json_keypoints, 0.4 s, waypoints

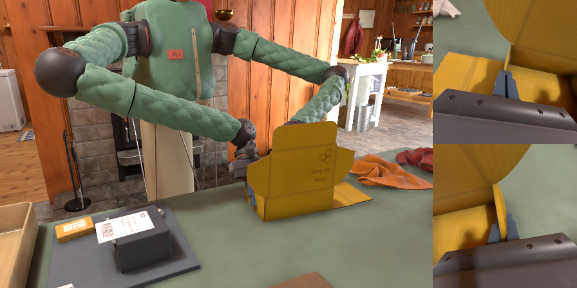R 773 -79 33, 58 -14 -81, -23 -97 0, 9. L 814 127 44, 80 -19 -57, -23 -97 0, 3. Base. Camera 1364 -546 470, -82 47 -33, 50 87 -1
{"right": {"points": [703.6, -62.0, 129.9, 776.0, -64.5, 33.1, 769.3, -93.0, 33.3]}, "left": {"points": [717.9, 149.9, 111.9, 811.3, 116.3, 43.5, 816.6, 138.3, 43.5]}, "base": [0.0, 0.0, 0.000]}

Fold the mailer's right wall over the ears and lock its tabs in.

{"right": {"points": [704.3, -62.3, 111.5, 776.1, -65.4, 14.4, 769.7, -92.5, 14.5]}, "left": {"points": [718.8, 149.9, 111.1, 812.4, 117.8, 42.4, 816.9, 137.3, 42.4]}}
